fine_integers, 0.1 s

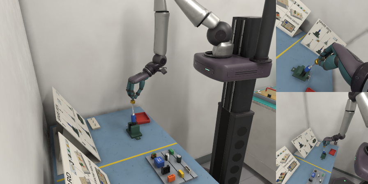R 484 -53 230, 26 6 -96, 94 23 27, 3, tips 15 37 124, 21 55 126, 4 54 125, -13 48 122, -28 50 110. Base. Camera 660 913 660, -19 -90 -38, -98 21 -3
48376,-5285,22952,18222,23284,3133,265,1510,3654,12395,2099,5467,12579,429,5373,12524,-1293,4790,12172,-2805,5026,10959,0,0,0

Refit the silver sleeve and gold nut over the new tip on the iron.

48169,-5318,21792,18225,23281,3131,0,1602,4525,12113,2037,4859,12369,455,5045,12361,-1293,4784,12173,-2798,5022,10960,11,-2,3
